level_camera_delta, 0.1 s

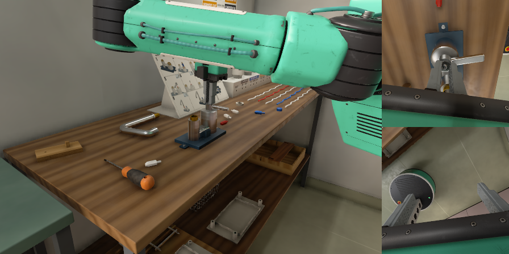R 745 24 1117, 0 100 0, 87 0 49, 110. L 65 224 831, 0 100 1, 62 1 -79, 14. Base. Camera 351, 0 36 93, 100 -1 0

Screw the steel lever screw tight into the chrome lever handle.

R500500500500500500500 L500501500500497500486 B500500500
